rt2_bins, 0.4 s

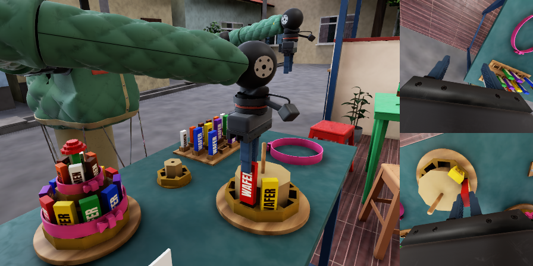R 861 -175 142, 0 -1 -100, -4 -100 1, 15. L 716 540 268, 0 0 -100, 12 -99 0, 74. Base. Camera 1057 -617 391, -56 76 -34, 81 58 -4

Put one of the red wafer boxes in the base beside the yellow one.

0 128 129 122 128 128 128 231 128 128 128 128 128 128 83 128 128 128
